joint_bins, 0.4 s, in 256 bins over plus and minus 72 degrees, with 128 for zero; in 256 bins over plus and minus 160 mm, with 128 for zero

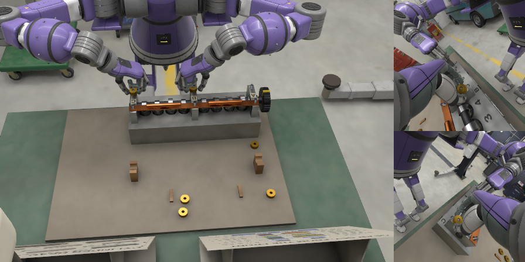R joints 128 60 -92 124 124 -66 -44, 351 -105 154, 0 -1 -100, -25 97 -1, 18, tips 15 31 124, 24 65 125, 6 65 125, -10 40 61. L joints 122 57 -84 126 117 -66 -33, 355 84 154, 0 2 -100, 16 99 2, 27, tips 15 -27 124, 24 -70 125, 6 -68 125, -10 -40 64. Torso joints 429. Base. Camera 1259 5 1001, -65 7 -76, 9 100 1

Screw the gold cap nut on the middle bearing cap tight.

133 137 124 144 99 141 184 57 127 120 130 129 134 129 128 133 130 128 128 129 135 135 122 144 97 138 186 42 128 123 129 127 134 128 128 134 129 128 128 130 129 128 128 128
